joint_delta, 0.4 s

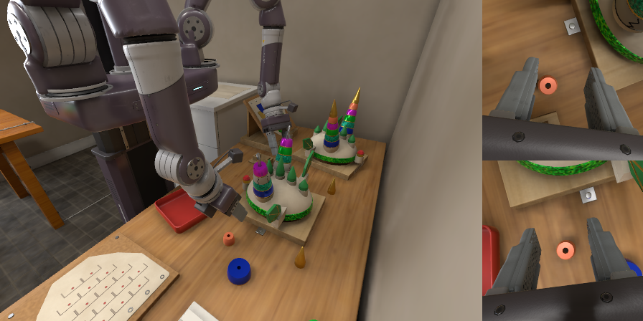R joints 1 31 69 76 90 31 6, 359 -77 867, 6 52 -85, 99 -10 1, 49. L joints 35 21 80 82 116 31 0, 339 261 870, 41 -27 -87, -48 -88 4, 49. Torso joints 828. Base. Camera 606 -400 1251, -48 71 -51, 84 54 -3

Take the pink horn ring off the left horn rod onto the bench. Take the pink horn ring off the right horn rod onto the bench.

R488394411623418584621500 L477453293688245548708500 B500500500
